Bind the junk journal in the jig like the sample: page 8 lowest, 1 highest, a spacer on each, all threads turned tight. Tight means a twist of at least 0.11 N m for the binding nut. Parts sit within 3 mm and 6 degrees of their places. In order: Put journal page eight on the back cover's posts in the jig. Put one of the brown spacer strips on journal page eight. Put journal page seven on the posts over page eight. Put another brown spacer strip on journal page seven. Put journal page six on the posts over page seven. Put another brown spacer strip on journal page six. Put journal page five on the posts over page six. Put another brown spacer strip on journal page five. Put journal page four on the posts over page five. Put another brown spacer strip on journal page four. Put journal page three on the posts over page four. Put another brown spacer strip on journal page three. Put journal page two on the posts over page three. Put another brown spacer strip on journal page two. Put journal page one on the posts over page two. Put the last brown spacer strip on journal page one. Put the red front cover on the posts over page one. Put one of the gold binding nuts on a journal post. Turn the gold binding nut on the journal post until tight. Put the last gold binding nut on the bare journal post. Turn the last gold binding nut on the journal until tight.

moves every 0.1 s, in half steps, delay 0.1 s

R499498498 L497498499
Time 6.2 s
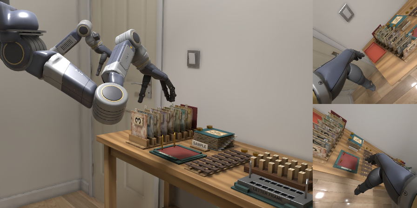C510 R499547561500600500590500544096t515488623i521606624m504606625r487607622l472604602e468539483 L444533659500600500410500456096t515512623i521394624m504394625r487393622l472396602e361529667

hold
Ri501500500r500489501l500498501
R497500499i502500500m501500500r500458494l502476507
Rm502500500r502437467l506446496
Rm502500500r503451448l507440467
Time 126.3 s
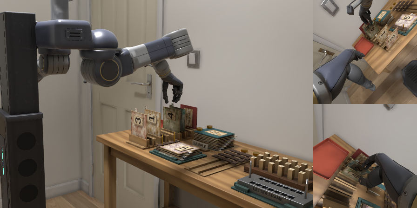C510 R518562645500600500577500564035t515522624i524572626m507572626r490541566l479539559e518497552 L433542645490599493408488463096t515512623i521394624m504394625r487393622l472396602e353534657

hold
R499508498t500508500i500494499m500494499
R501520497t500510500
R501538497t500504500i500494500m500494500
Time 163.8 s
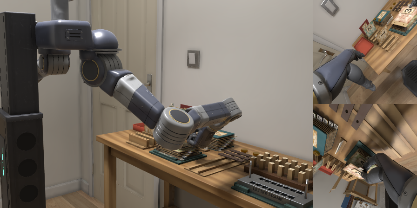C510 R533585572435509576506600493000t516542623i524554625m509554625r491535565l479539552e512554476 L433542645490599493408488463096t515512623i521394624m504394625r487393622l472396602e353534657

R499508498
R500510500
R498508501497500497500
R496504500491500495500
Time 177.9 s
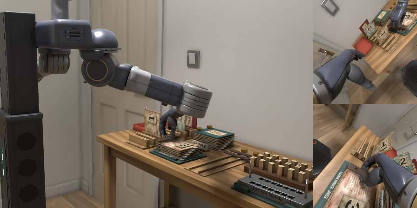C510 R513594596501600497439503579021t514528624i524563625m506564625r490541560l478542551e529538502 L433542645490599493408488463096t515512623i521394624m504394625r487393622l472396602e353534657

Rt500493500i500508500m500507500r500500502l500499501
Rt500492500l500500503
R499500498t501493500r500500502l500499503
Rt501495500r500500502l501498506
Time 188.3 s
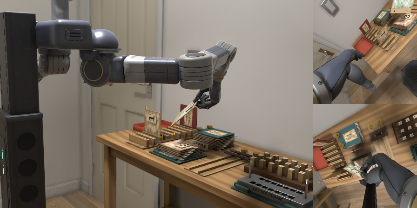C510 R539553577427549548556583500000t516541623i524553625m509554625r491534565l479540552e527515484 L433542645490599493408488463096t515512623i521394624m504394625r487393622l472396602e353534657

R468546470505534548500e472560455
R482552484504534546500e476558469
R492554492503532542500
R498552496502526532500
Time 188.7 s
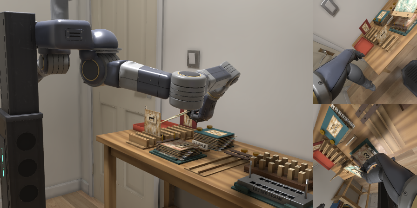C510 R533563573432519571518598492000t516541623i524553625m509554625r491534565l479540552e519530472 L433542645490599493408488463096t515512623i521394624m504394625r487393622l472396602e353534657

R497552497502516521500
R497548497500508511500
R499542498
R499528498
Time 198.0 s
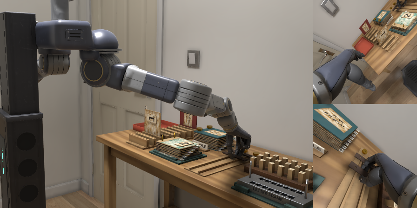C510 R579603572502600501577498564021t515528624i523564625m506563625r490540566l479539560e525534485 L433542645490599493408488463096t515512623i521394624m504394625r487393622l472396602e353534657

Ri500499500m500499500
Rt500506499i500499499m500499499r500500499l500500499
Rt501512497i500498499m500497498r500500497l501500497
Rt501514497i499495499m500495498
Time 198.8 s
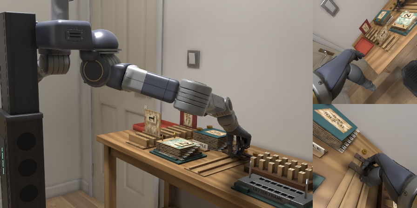C510 R579602572502600501577497564018t515529624i524562625m506561625r490540561l479540555e525532485 L433542645490599493408488463096t515512623i521394624m504394625r487393622l472396602e353534657

R488420503500494500500r500500497l500500498e504454490
R472406510500482500500e499454483
R447416518500464500500t501512497r500501498l500501498e497458484
R431442523500454500500
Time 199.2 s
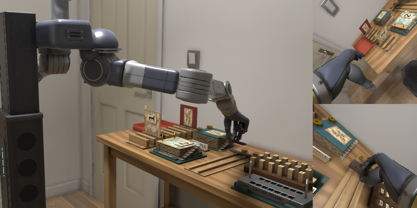C510 R573584574502600502566497575018t515529624i524562625m506561625r491540558l479540552e525522481 L433542645490599493408488463096t515512623i521394624m504394625r487393622l472396602e353534657

R424472526501448502500
R423490528501446502500r499501499l500501499
R421498529500444500500
R421500529500444500500
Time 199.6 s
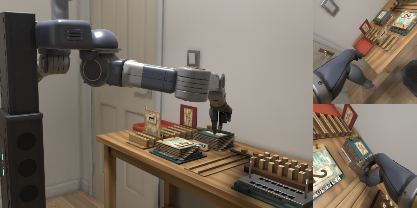C510 R558580580501600502537497593018t515529624i524562625m506561625r490542557l478541551e525523480 L433542645490599493408488463096t515512623i521394624m504394625r487393622l472396602e353534657

R421500529501446502500r500502499e507520521
R421500529501446502500e509516527
R420500527500444500500e511514530
R420498527500444500500
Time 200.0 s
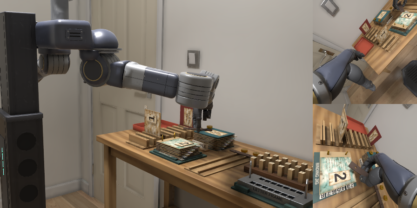C510 R541580587500600503495497600018t515529624i524562625m506561625r490543556l478542551e526528483 L433542645490599493408488463096t515512623i521394624m504394625r487393622l472396602e353534657

R421498529500446500500
R423500528500446500500
R422500526500446500500e513508551
R430502523501452502500
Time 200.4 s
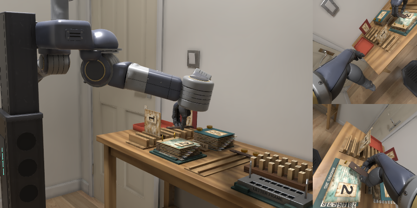C510 R523580593499600502454498589018t515529624i524562625m506561625r490543556l478542551e528531492 L433542645490599493408488463096t515512623i521394624m504394625r487393622l472396602e353534657

R445504519501462502500
R465506510500476500500
R484508503500490500500
R496508500
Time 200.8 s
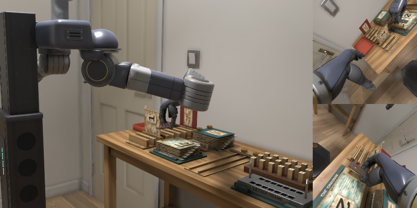C510 R513581597498600502434498575018t515529624i524562625m506561625r490543556l478542551e530533501 L433542645490599493408488463096t515512623i521394624m504394625r487393622l472396602e353534657

R499508498
R501506497
hold
R499500498
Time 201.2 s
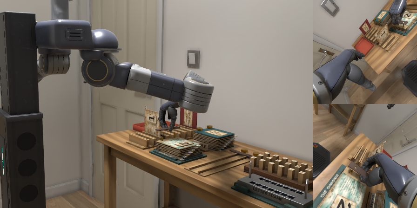C510 R513583597498600502434497575018t515529624i524562625m506561625r490543556l478542551e530534502 L433542645490599493408488463096t515512623i521394624m504394625r487393622l472396602e353534657

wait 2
R499500498t500512497r499499502
hold
Rr500499502
Rt501512497r500499502
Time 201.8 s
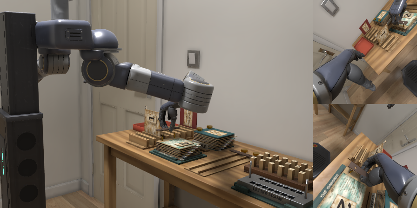C510 R513583597498600502434497575018t515529624i524562625m506561625r489542557l478542551e530535502 L433542645490599493408488463096t515512623i521394624m504394625r487393622l472396602e353534657

Ri499495499
Rr500499501
hold
hold
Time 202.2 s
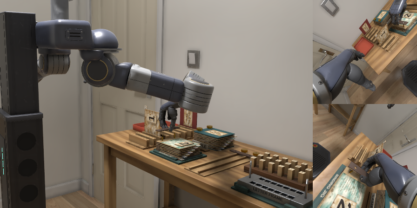C510 R513583597498600502434497575018t515529624i523562625m506561625r490541559l478542551e530535502 L433542645490599493408488463096t515512623i521394624m504394625r487393622l472396602e353534657

hold
R499500498496500495500
R499502498492498491500
R499504498488498488500
R499506498486500487500e509466527
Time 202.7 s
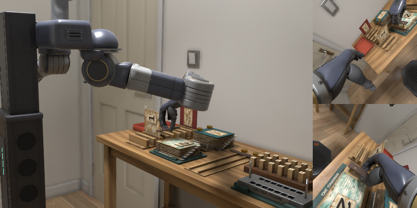C510 R513584597503600498433503574018t515529624i523562625m506561625r490541559l478542551e531531504 L433542645490599493408488463096t515512623i521394624m504394625r487393622l472396602e353534657

R499508498488500488500
R499510498492500492500
R501510497496500495500
R500508496
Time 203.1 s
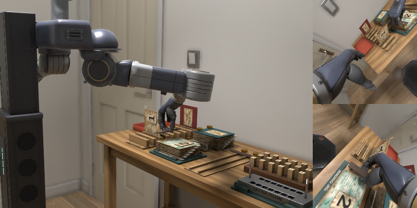C510 R513586596510599490434514574018t515529624i523562625m506561625r490541559l478542551e532528508 L433542645490599493408488463096t515512623i521394624m504394625r487393622l472396602e353534657

R498508496
R499508498500500500500
R500508500
R497508499
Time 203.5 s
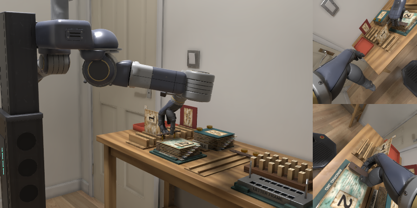C510 R514588596511599489434515573018t515529624i523562625m506561625r490541559l478542551e532528508 L433542645490599493408488463096t515512623i521394624m504394625r487393622l472396602e353534657

R497508499
R499508498
R499508498
R498508496
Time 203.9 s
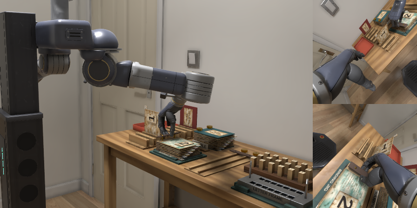C510 R514590596511599489434515573018t515529624i523562625m506561625r490541559l478542551e531530508 L433542645490599493408488463096t515512623i521394624m504394625r487393622l472396602e353534657

R500508496503500503500
R500506496507500506500
R500504496507500506500
R501502497506500504500
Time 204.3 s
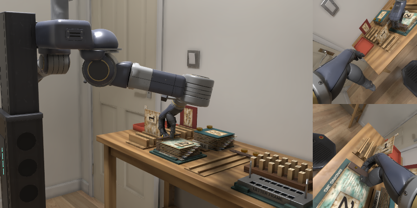C510 R514592596509599491434512574018t515529624i523562625m506561625r490541559l478542551e531532507 L433542645490599493408488463096t515512623i521394624m504394625r487393622l472396602e353534657

hold
R499500498503500501500
hold
hold
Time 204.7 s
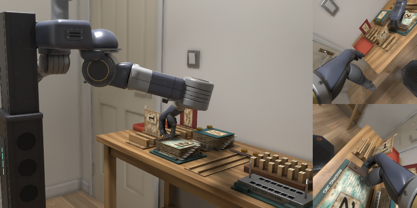C510 R514592596506600495433508574018t515529624i523562625m506561625r490541559l478542551e530534505 L433542645490599493408488463096t515512623i521394624m504394625r487393622l472396602e353534657

hold
Rt500506499i500497499m500497499
Rt500501500i500499500m500499500
Rt500499500i500502500m500502500
Rt500498500i500503500m500503500
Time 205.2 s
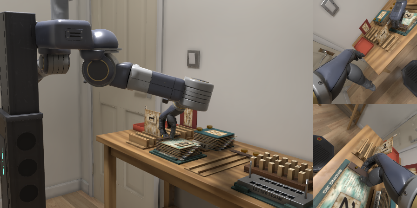C510 R514592596506600495433508574019t514528624i524563626m506562626r490541559l478542551e530534505 L433542645490599493408488463096t515512623i521394624m504394625r487393622l472396602e353534657

Rt500497500i500504500m500504500
Rt500493500i500508500m500509500r500500502l500499501
Rt501495500m500507500r500500503l501497503
Ri500504500r500500504l500498505
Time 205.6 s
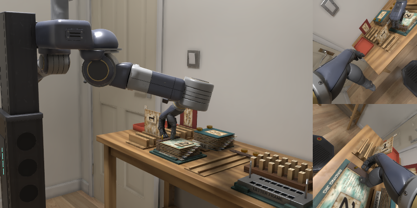C510 R514592596506600495433508574028t514524624i523568626m506567626r490541559l478541551e530534505 L433542645490599493408488463096t515512623i521394624m504394625r487393622l472396602e353534657

Rr500501503l500499503
Rr500500502l500500502
Rr500500502l501500502
hold
Rl501500502
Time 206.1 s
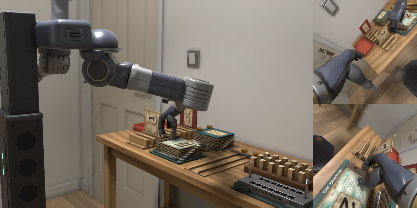C510 R514592596506600495433508574035t515521624i523572626m506572626r490541565l479539558e530534505 L433542645490599493408488463096t515512623i521394624m504394625r487393622l472396602e353534657

Rr500499501l500500502
R499492498
R499480498l500500501
R499454498e506472504
R499420498e509452501
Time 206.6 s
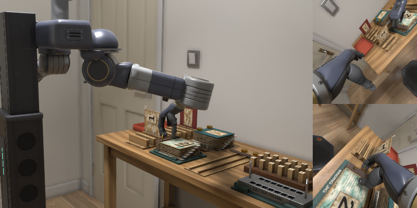C510 R514589596506600495433508574036t515521624i523572626m506572626r490540566l479539559e530533505 L433542645490599493408488463096t515512623i521394624m504394625r487393622l472396602e353534657

R496398502500504500500e509442505
R493392505500512500500e506444504
R488412514500524500500e504448505
R482448525503540501500e502460506
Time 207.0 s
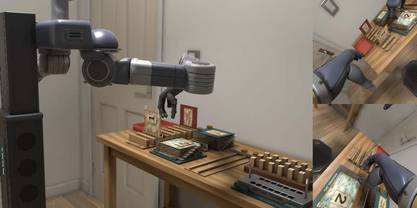C510 R513567597506600494438508578036t515521624i523572626m506572626r490540566l479539559e532521505 L433542645490599493408488463096t515512623i521394624m504394625r487393622l472396602e353534657

R479478533503550501500e500462506
R480492535503554501500
R480498535504556500500
R477500534504556500500
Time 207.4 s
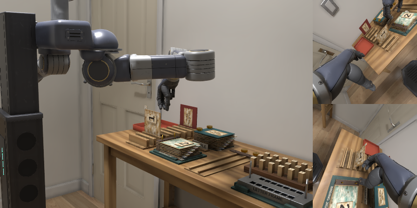C510 R508563606504600494477506597036t515521624i523572626m506572626r490540566l479539559e532510508 L433542645490599493408488463096t515512623i521394624m504394625r487393622l472396602e353534657

R477500534504556500500
R477498534504554500500
R477498534504554500500e489456557
R477498534504556500500
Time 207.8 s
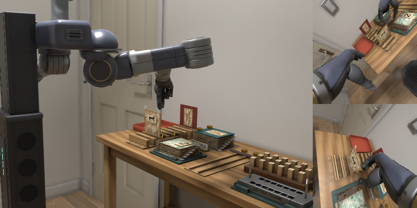C510 R504563613502600496513504599036t515521624i523572626m506572626r490540566l479539559e531503515 L433542645490599493408488463096t515512623i521394624m504394625r487393622l472396602e353534657

R477498534504556500500
R477498534504556500500
R479500533504556500500e474488583
R479498533503554501500e470488582
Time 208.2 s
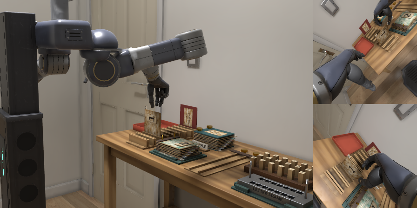C510 R499563621501600498553501585036t515521624i523572626m506572626r490540566l479539559e528497531 L433542645490599493408488463096t515512623i521394624m504394625r487393622l472396602e353534657

R481496527503546501500e469494572
R486496519502534499500
R492498508502520499500
hold
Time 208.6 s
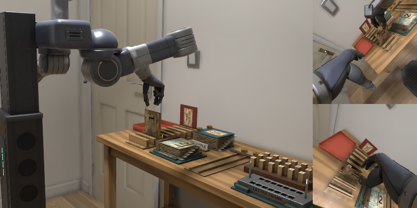C510 R496562627500600500576500565036t515521624i523572626m506572626r490540566l479539559e521496546 L433542645490599493408488463096t515512623i521394624m504394625r487393622l472396602e353534657

hold
hold
hold
R499498498
hold
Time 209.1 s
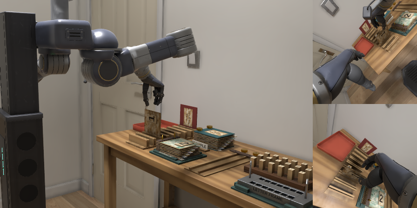C510 R496562627500600500577500564036t515521624i523572626m506572626r490540566l479539559e521496547 L433542645490599493408488463096t515512623i521394624m504394625r487393622l472396602e353534657

R499504498t500509500i500491500m500494500
R501512497t500511500i500490500
R501526497t500505500i500494500m500494500
R498544496t500504500i500497500m500494500
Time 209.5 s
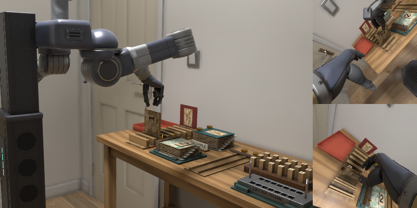C510 R496564627500600500577500564023t515528625i524565626m506567626r490540566l479539559e521497547 L433542645490599493408488463096t515512623i521394624m504394625r487393622l472396602e353534657

R498548496t500503499i500497499m500497499e500524511
R499534498t500502500i500498500m500497500e500514506
R499516498t500503499i500498499m500498499e500508504
Rt500506498i500497499m500496498r500500498l500501499e502504499
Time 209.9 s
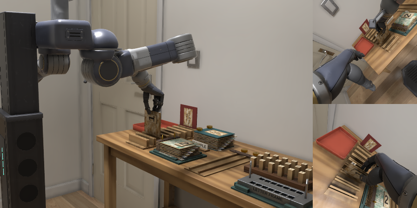C510 R496573627500600500577500564014t515532624i524561625m506562626r490540566l479539559e521501549 L433542645490599493408488463096t515512623i521394624m504394625r487393622l472396602e353534657

R500500496t499500500i500501500m501500500r500500501l500500501
Rt500498501m500501501r500500501
Rm500502501r500500501
R499500498
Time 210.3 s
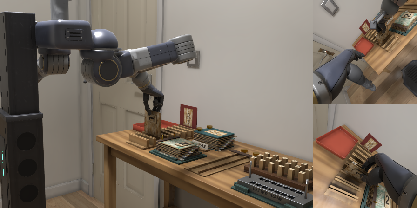C510 R496573627500600500577500564012t515534624i524561625m507561625r490540566l478539560e521501549 L433542645490599493408488463096t515512623i521394624m504394625r487393622l472396602e353534657

Rt500504500i500497500m500496500
Rt500505500i500496500m500495500
Rt500505500i500496500m500495500
Rt500504500i500496500m500495500
Rt500501500i500495500m500497500
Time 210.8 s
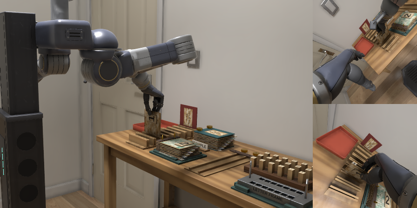C510 R496574627500600500577500564006t515537624i524558625m506557625r490540566l478539560e521502549 L433542645490599493408488463096t515512623i521394624m504394625r487393622l472396602e353534657

Rt500499500i500495500m500500499
Rt500507498i499498499m500496498l501500499
Rt502519493i498494497m499491496r500500497l501501498
Rt503529487i497489494m499486493l501500497
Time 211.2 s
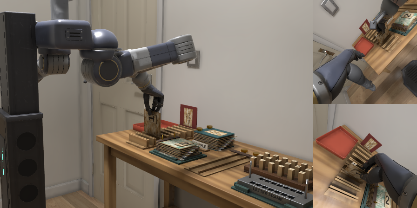C510 R496574627500600500577500564004t515536625i524555626m506555625r490540566l479539560e521502549 L433542645490599493408488463096t515512623i521394624m504394625r487393622l472396602e353534657

Rt504531485i497486494m499485492r500500497l501500497
Rt504529486r500500497
Rr500500497l501500498
Rr500500497l500500498
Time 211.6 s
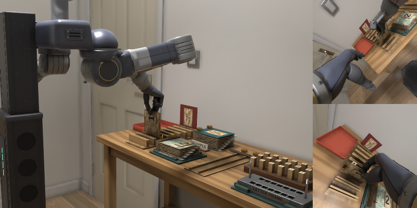C510 R496574627500600500577500564000t516540624i523555625m509554625r490540562l479539556e521502549 L433542645490599493408488463096t515512623i521394624m504394625r487393622l472396602e353534657

Rm496485492r500500497l500500498
hold
Rr500501497l500501498
hold
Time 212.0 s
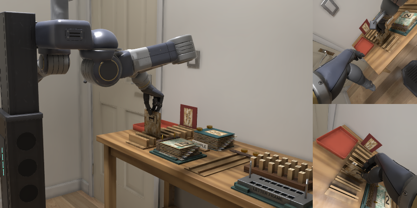C510 R496573627500600500577500564000t514540624i522554625m502554625r490540559l479539554e521502549 L433542645490599493408488463096t515512623i521394624m504394625r487393622l472396602e353534657

Rr500498503
hold
hold
Rr500498503
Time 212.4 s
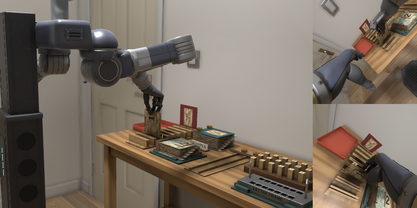C510 R496573627500600500577500564000t514540624i522554625m501554625r490538561l479540552e522502549 L433542645490599493408488463096t515512623i521394624m504394625r487393622l472396602e353534657

Rr500498503
Rr500498503
hold
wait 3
R500494496
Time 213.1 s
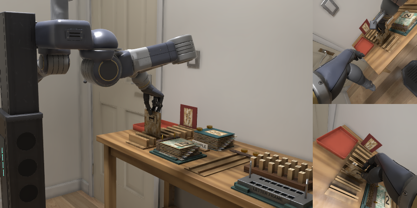C510 R496573627500600500577500564000t514540624i522554625m501554625r491535565l479540552e521502549 L433542645490599493408488463096t515512623i521394624m504394625r487393622l472396602e353534657

R500486496
R499464498
R499440498e496468491
R502428495e496458484
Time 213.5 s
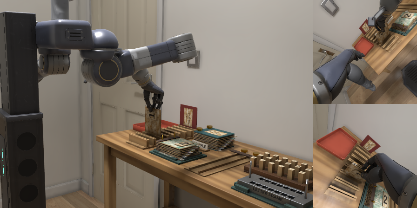C510 R496566627500600500577500564000t514540624i522554625m501554625r491535565l479540552e521498547 L433542645490599493408488463096t515512623i521394624m504394625r487393622l472396602e353534657

R508422488e499460477
R526436465e518486451
R548456439e533508425
R563478419e535508403
